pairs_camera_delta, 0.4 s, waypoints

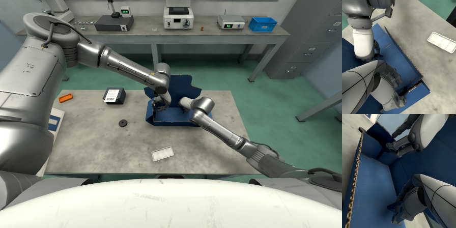R 85 -31 792, 2 32 95, -74 -63 23, 0, tips 17 33 121, 21 47 120, 7 49 67, -11 47 60. L -89 -42 696, -64 42 64, -77 -37 -53, 32, tips 14 -25 134, 25 -74 135, 7 -74 135, -11 -44 71. Base. Head 0 56. Camera 676, 0 -56 -83

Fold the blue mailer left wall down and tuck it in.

R: position x=+0 y=+1 z=+1 rotation rx=+0.0 ry=-0.6 rz=+0.0 thumb thumb_x=+2 thumb_y=+26 thumb_z=-12 index index_x=+5 index_y=-21 index_z=-19 middle middle_x=+0 middle_y=+0 middle_z=+1 ring ring_x=+0 ring_y=+0 ring_z=+0 | L: position x=+0 y=-24 z=-26 rotation rx=-0.1 ry=+10.6 rz=-6.0 grip=-1 thumb thumb_x=+0 thumb_y=+0 thumb_z=+0 index index_x=+0 index_y=+0 index_z=+0 middle middle_x=+0 middle_y=-1 middle_z=+0 ring ring_x=+0 ring_y=+0 ring_z=+0 | base forward=+0 left=+0 turn_left=+0.0
